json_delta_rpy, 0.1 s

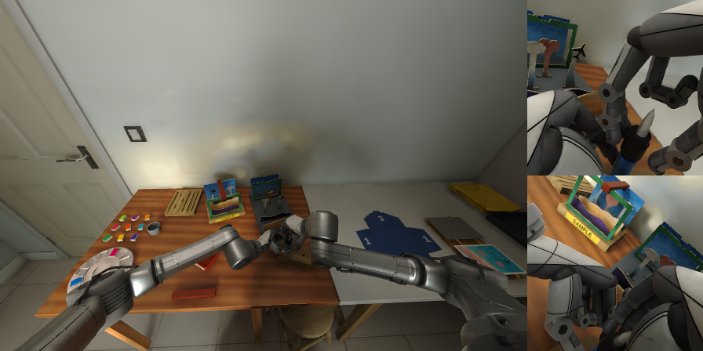R 518 -197 119, 0 0 -100, 96 29 0, 26, tips 15 30 134, 26 72 135, 7 72 135, -11 44 68. L 522 -191 73, -20 -76 -62, -97 26 0, 3, tips 17 -38 133, 18 -65 134, 7 -48 68, -12 -47 60. Base. Camera 141 -18 727, 79 -16 -59, -19 -98 0

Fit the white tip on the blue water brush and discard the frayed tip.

{"right": {"position": {"x": 0.2, "y": -0.2, "z": -0.6}, "rotation": {"roll": -0.2, "pitch": 0.0, "yaw": 11.0}}, "left": {"position": {"x": -0.1, "y": -0.3, "z": 0.0}, "grip": 0.00}}
